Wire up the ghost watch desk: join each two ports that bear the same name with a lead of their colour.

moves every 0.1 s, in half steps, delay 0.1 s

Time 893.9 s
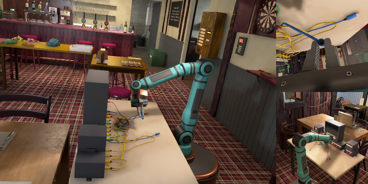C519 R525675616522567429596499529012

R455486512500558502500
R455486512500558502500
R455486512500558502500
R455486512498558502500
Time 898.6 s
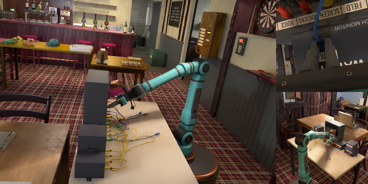C519 R467667626418557493508500400012

hold
hold
hold
R504496501500498500519
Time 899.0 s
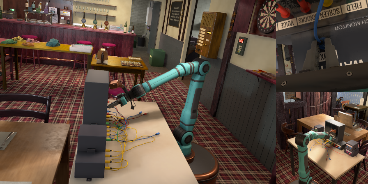C519 R467667626418557494508501400012

R502496502
R502496502500500500500
R500496502
R515482505500504498500
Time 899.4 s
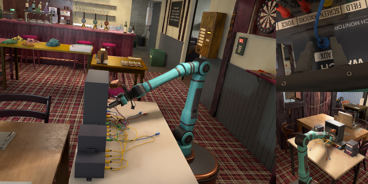C519 R468666626418557493509501400031

R531466510501508494500
R545454519499520486500
R551454528500530480500
R553466536499542478500
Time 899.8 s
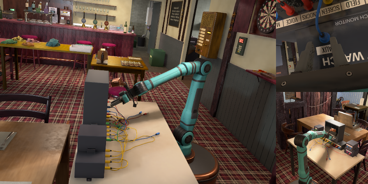C519 R471662628420560498503500400031

R553482538500548480500
R554496542499554486500
R552504544498556490500
R552512544499558494500
